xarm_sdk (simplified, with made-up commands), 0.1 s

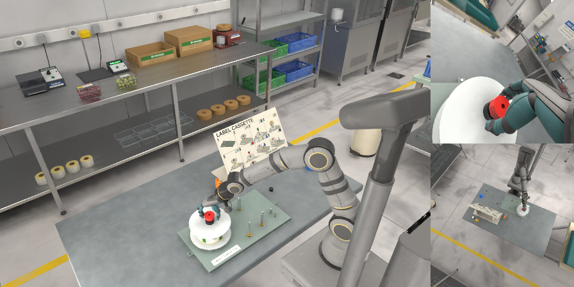R 461 290 125, 0 -2 -100, 79 62 -1, 48, tips 13 9 105, 18 70 106, 3 69 105. Base. Camera -305 752 1062, 70 -46 -55, -57 -82 -4
arm.set_servo_cartesian([461.4, 289.7, 125.0, -179.2, 0.6, 128.0])
arm.set_gripper_position(504)
arm.move_thumb(12.9, 9.0, 104.6)
arm.move_index(18.1, 69.8, 105.5)
arm.move_middle(3.5, 69.2, 105.3)
base.move(0.0, 0.0, 0.0)

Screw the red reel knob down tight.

arm.set_servo_cartesian([462.0, 290.9, 127.5, -179.9, -0.1, 151.5])
arm.set_gripper_position(503)
arm.move_thumb(12.6, 8.4, 104.6)
arm.move_index(17.7, 70.1, 105.6)
arm.move_middle(3.5, 69.3, 105.3)
base.move(-0.1, -0.2, 0.0)
